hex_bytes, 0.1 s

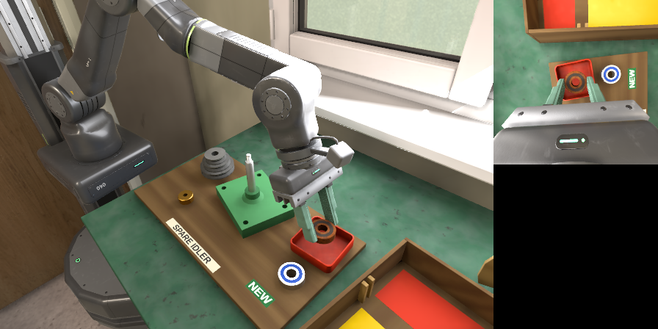R 86 416 364, 23 93 -28, -77 0 -63, 43. Camera 482, -5 60 79, 100 9 0

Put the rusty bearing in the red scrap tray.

7E880C84A800800800B43
